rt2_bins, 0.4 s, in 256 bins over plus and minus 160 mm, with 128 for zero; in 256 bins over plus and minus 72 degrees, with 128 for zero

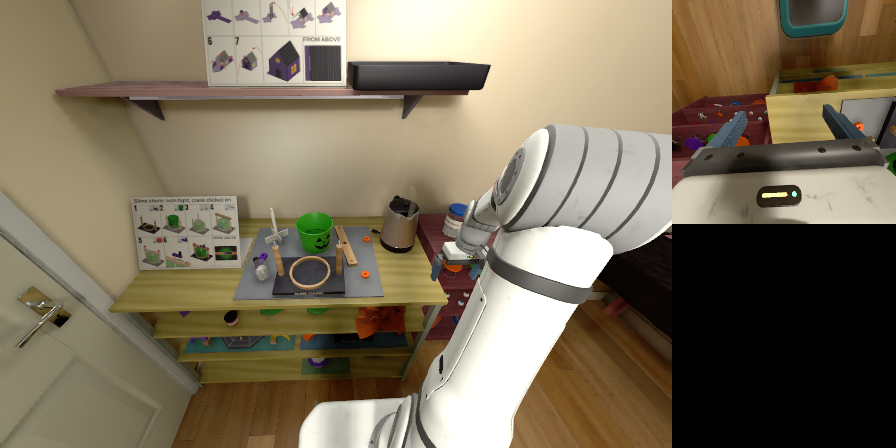R 433 -229 191, 0 0 -100, 0 100 0, 110. Base. Camera 7 146 728, 79 -3 -61, -4 -100 0

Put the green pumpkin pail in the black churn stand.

0 128 128 128 128 128 128 0 175 128 128
